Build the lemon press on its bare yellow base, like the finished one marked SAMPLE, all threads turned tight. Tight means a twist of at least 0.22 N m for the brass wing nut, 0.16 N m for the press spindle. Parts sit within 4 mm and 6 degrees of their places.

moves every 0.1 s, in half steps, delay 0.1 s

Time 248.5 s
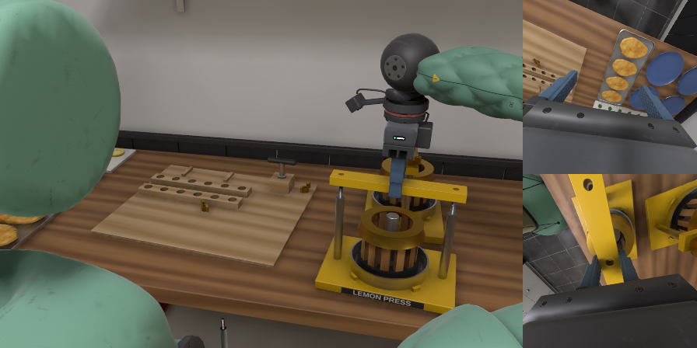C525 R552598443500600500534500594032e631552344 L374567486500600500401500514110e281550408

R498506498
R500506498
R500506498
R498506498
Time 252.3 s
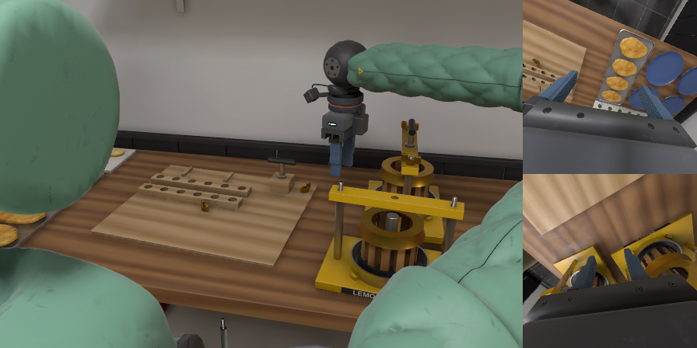C525 R533611493500600499555501584050e604544392 L373567486500600500401500514110e281550408

R465544598502512500500
R463544600502514500500
R466546592502514500500
R470546583502512500500
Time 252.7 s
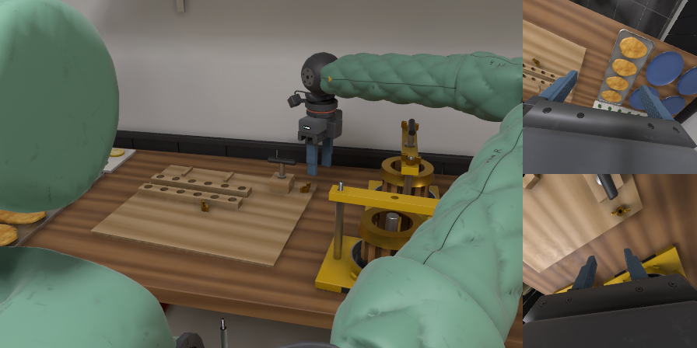C525 R524622515500600499563501578050e588550410 L373567486500600500401500514110e281550408

R483544553
R493542524504504500500
R500530504e479522523
R502514498502500500500
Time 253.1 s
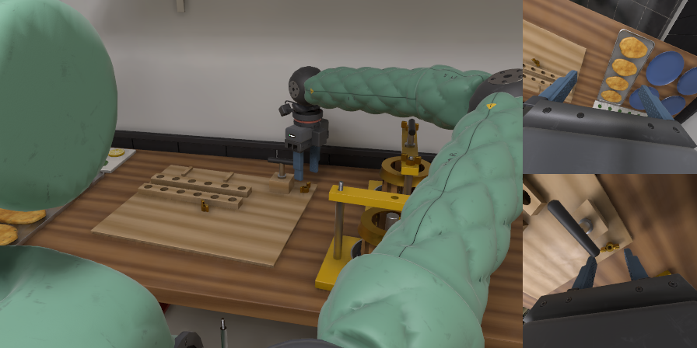C525 R520631525500600499567501575050e583555415 L373567486500600500401500514110e281549408

R502506498
hold
hold
hold
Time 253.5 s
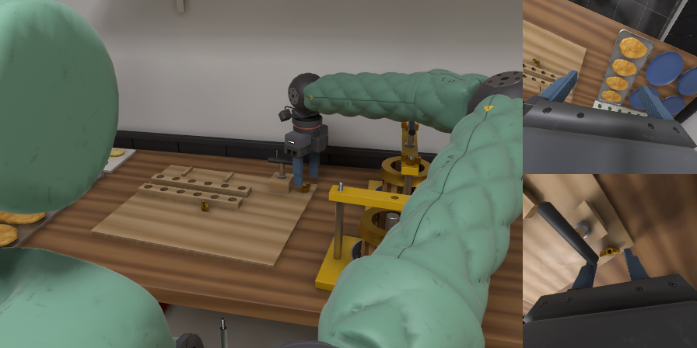C525 R520634526500600500567500575050e582555416 L373567486500600500401500514110e281550408

hold
hold
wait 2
R504498496
hold
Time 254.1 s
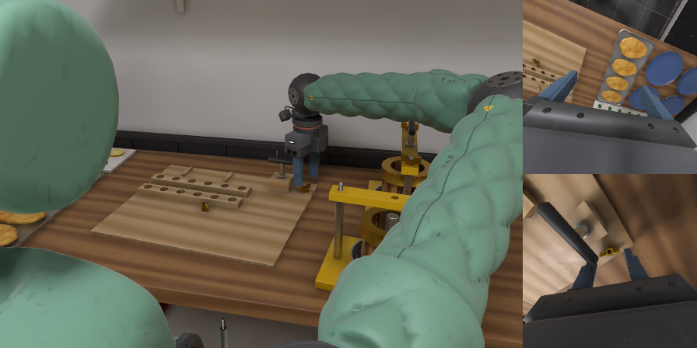C525 R520634526500600500567500575050e582555416 L373567486500600500401500514110e281550408

hold
hold
R500506498500494500500
R498516498500488500500
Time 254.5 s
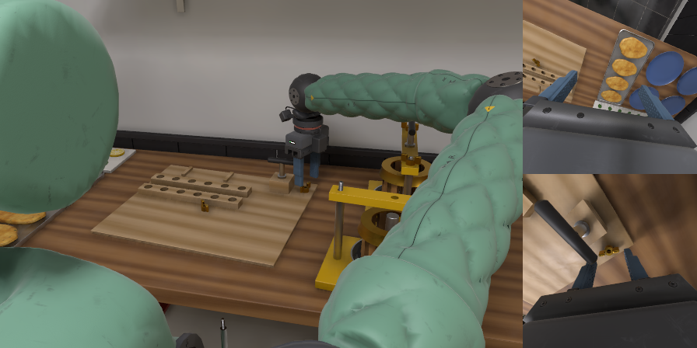C525 R521634525500600500567500575050e583555416 L373567486500600500401500514110e281550408

R500524496
R502526496500496500500
R502518498
R500504498
